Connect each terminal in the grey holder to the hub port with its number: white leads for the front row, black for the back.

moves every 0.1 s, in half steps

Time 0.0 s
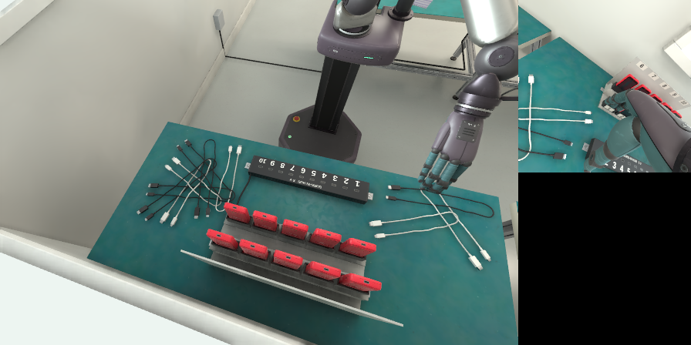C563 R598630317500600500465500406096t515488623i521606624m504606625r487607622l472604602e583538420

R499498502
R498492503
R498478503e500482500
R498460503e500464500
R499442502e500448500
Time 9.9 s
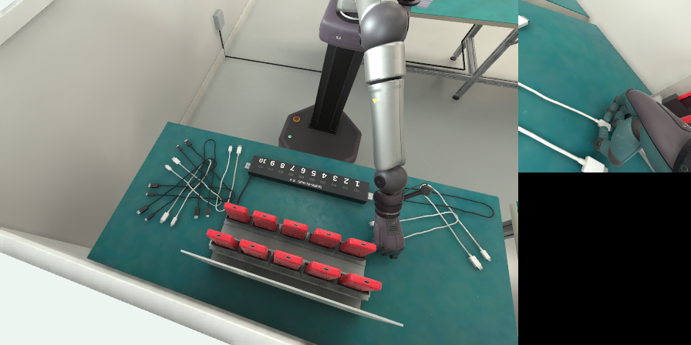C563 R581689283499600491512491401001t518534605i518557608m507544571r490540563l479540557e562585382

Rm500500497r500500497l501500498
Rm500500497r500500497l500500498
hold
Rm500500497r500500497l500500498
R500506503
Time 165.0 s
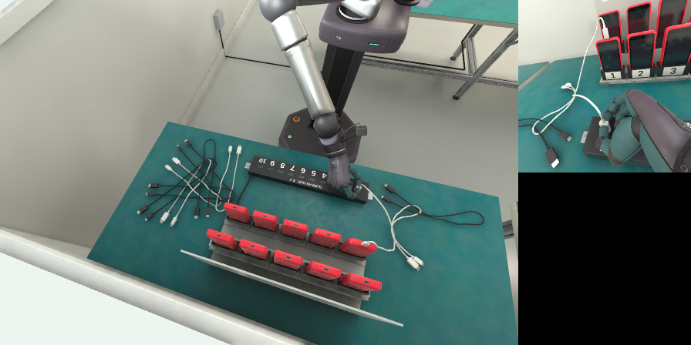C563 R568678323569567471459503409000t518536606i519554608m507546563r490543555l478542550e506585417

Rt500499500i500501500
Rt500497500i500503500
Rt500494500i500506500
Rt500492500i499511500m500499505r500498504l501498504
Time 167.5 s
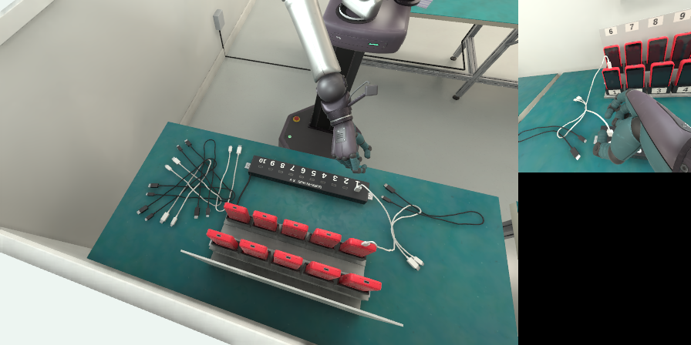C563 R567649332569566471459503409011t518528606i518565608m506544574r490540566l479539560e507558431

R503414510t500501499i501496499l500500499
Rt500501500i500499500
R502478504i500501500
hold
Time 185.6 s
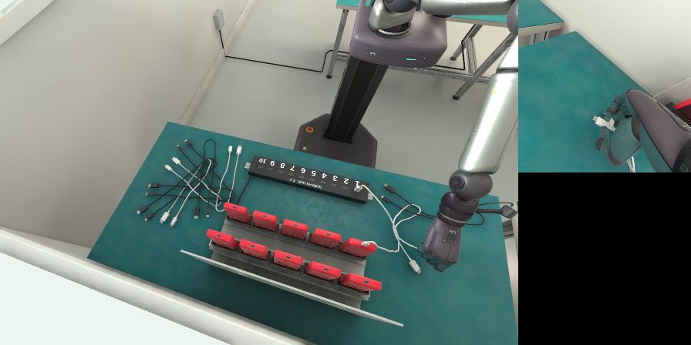C563 R607679275497600492473491404001t517534606i518557608m507545565r490542558l478541552e627569369

R492426538508468533500t501509496i502489495r500501499l500501499
R484432535507464538500m500500498
R476438532506462539500
R472440531503460540500
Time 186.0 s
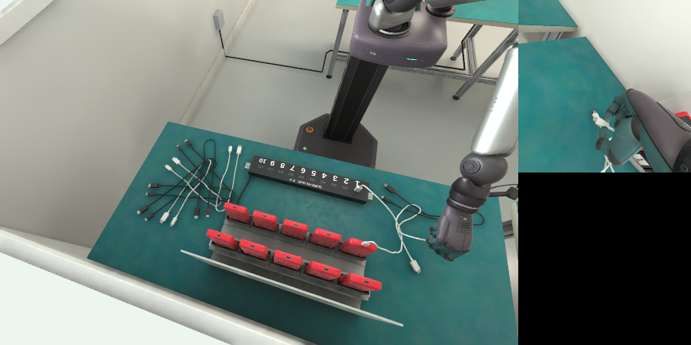C563 R605668280480598494492492401001t517534606i519556608m507545563r490543557l478542551e629559374

R466442530502460538500
R461444529500460540500
R455446527499460539500
R453448527496460539500
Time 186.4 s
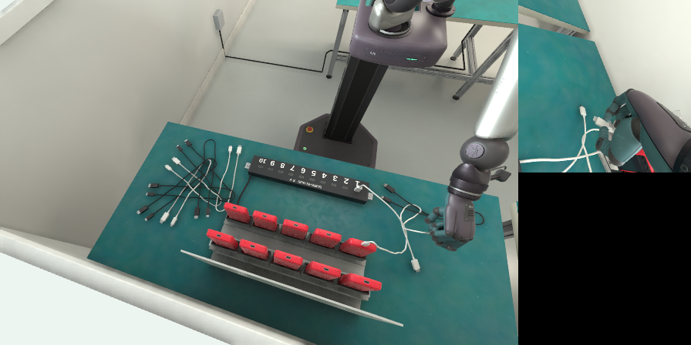C563 R599660284463592488515493401001t517534606i519556608m507545563r490543557l478542551e629552379

R449450525493460540500
R447452525492460538500
R444456526489462539500
R441456523486462537500
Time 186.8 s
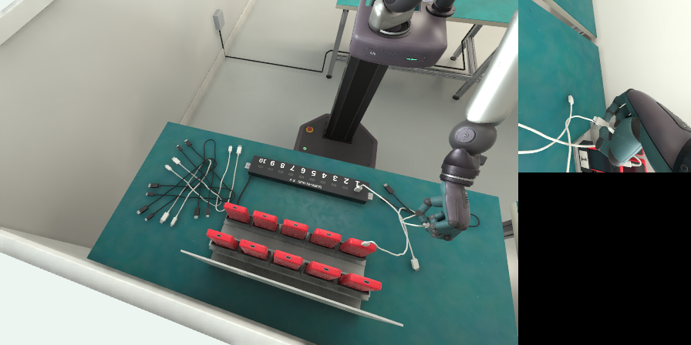C563 R591652287449582475536494407001t517534606i519556608m507545563r490543557l478542551e629547382

R438460524484460535500
R436460520482460534500
R433464520481460533500
R430466518479460532500
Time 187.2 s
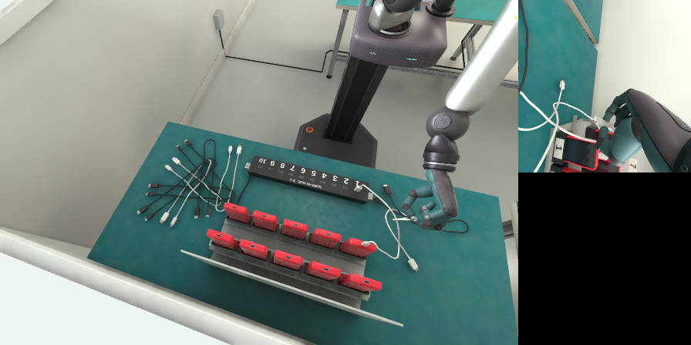C563 R581646289442569457556495417001t517534606i519556608m507545563r490543557l478542551e629546383

R430470518476460532500
R428472517475460531500
R428474514473460530500
R426476513473460527500
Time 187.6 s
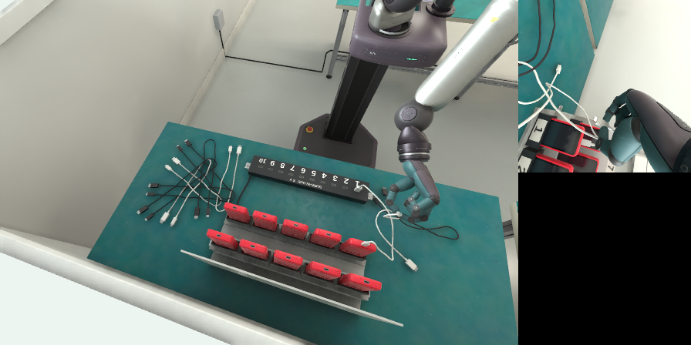C563 R571641290443553437572497431001t517534606i519556608m507545563r490543557l478542551e625548380

R426480510471460526500
R424482509469460525500
R424486506468460523500
R423488503467460521500
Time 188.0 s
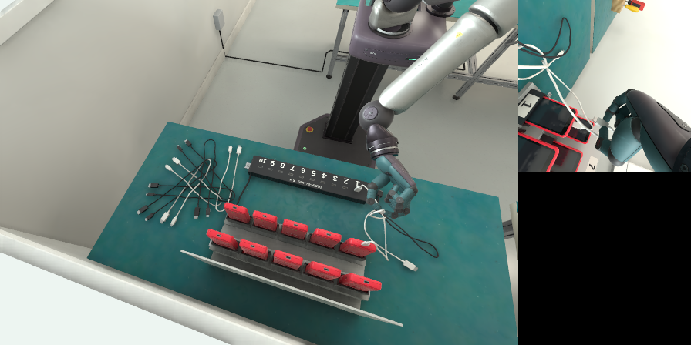C563 R560637290452534419585498448001t517534606i519556608m507545563r490543557l478542551e616555373

R423492503467460518500
R424496499465458517500
R421502496465460514500
R407518481473470510500
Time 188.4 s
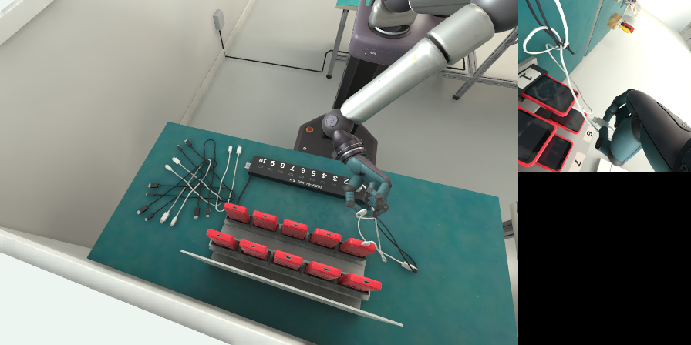C563 R549636289468515407595499467001t517534606i519556608m507545563r490543557l478542551e601566365

R395534467
R406546458
R431550459
R461538472
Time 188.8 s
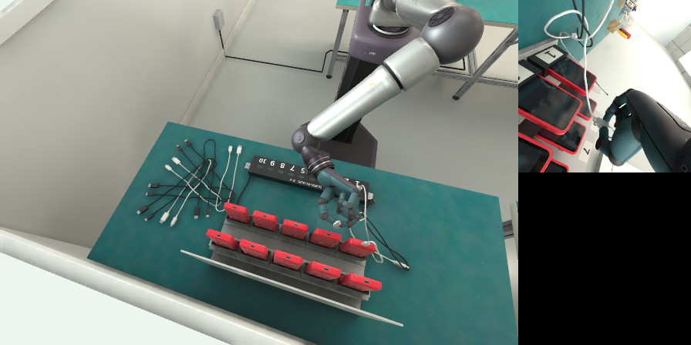C563 R535642283475508403597499475001t517534606i519556608m507545563r490543557l478542551e586579362

hold
hold
hold
hold
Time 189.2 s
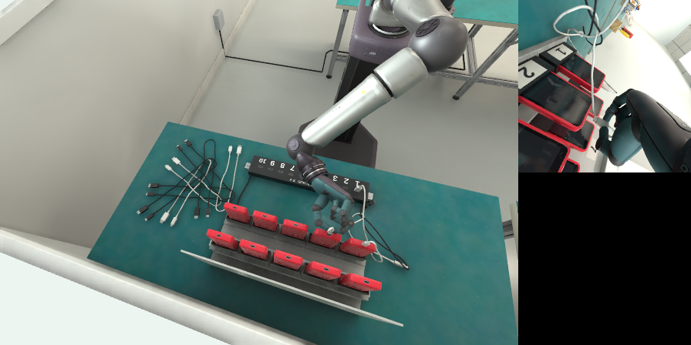C563 R533644281475508403597499475001t517534606i519556608m507545563r490543557l478542551e583582362

hold
hold
hold
R502500501
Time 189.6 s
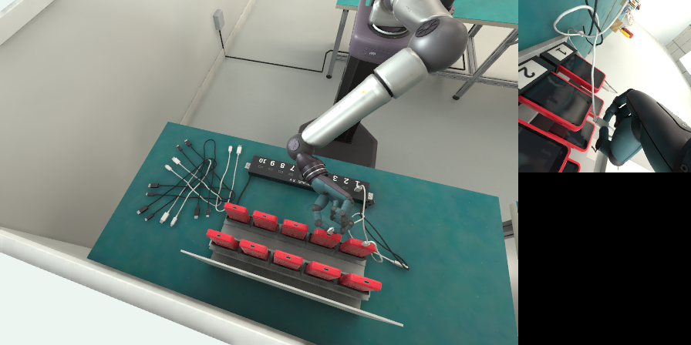C563 R533644281475508404597499475001t517534606i519556608m507545563r490543557l478542551e583582362

hold
hold
R503506500497496500500
R503512500494494498500
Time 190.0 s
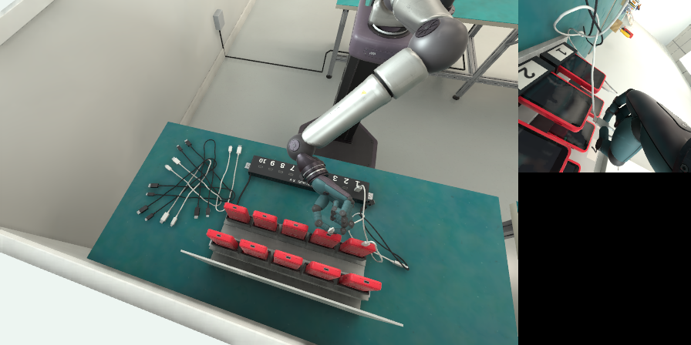C563 R534645281475508403597499475001t517534606i519556608m507545563r490543557l478542551e583582362

R501514498
hold
hold
hold
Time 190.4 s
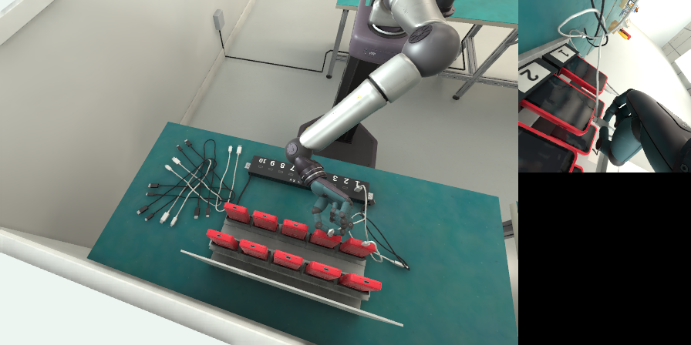C563 R534646281477506403597498477001t517534606i519556608m507545563r490543557l478542551e581585362

hold
R500502503498498499500t502515492i503486491
R499506502496496499500t502517490i504483489r500500499
R499508502t503519489i504482488
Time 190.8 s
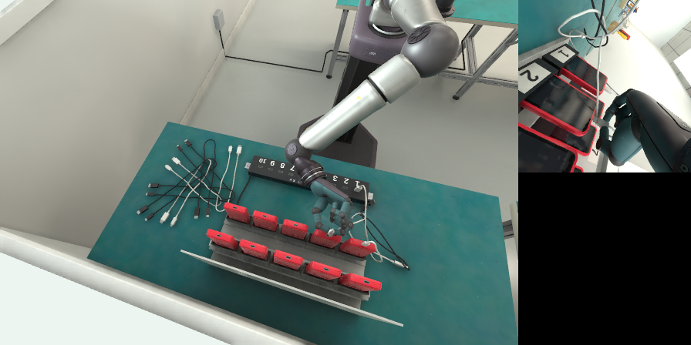C563 R534647281478505403598497478000t516535606i519556608m507545563r490543557l478542551e581586362

R499508502
R499506502t503518490
R499506502501500498500
R499506502504500501500
